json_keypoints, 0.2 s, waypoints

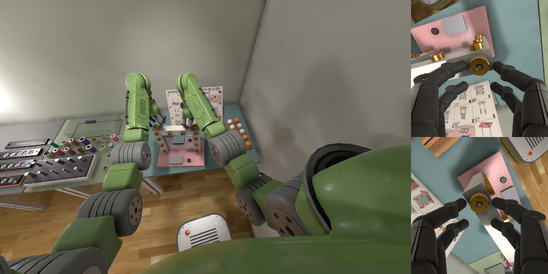R 601 -83 1080, 0 0 -100, -73 68 0, 36, tips 18 -26 147, 18 26 147, -18 26 146, -18 -26 146. L 660 108 1079, -1 -1 -100, 51 86 -1, 36, tips 18 26 147, 18 -26 147, -18 -26 147, -18 26 147. Base. Camera 105 -19 1666, 55 -16 -82, -27 -96 0
{"right": {"points": [600.7, -83.4, 1199.6, 621.4, -102.3, 1079.6, 580.5, -64.4, 1079.6], "thumb": [18.3, -26.1, 146.7], "index": [18.4, 25.7, 146.6], "middle": [-18.4, 25.6, 146.5], "ring": [-18.4, -25.5, 146.4]}, "left": {"points": [661.2, 108.6, 1198.7, 674.5, 131.9, 1078.4, 646.0, 84.0, 1078.9], "thumb": [18.5, 26.2, 146.8], "index": [18.4, -25.5, 146.8], "middle": [-18.4, -25.6, 146.6], "ring": [-18.4, 25.7, 146.7]}, "base": [0.0, 0.0, 0.000]}

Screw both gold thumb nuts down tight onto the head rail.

{"right": {"points": [593.6, -79.4, 1199.6, 620.7, -85.6, 1079.6, 566.8, -72.9, 1079.6], "thumb": [18.3, -26.2, 146.7], "index": [18.4, 25.9, 146.5], "middle": [-18.4, 25.9, 146.6], "ring": [-18.4, -25.6, 146.4]}, "left": {"points": [663.1, 118.1, 1198.7, 663.4, 145.4, 1078.6, 662.6, 89.8, 1078.8], "thumb": [18.5, 26.1, 146.8], "index": [18.4, -25.5, 146.9], "middle": [-18.4, -25.4, 146.4], "ring": [-18.4, 24.3, 146.0]}, "base": [0.2, 0.0, 0.000]}
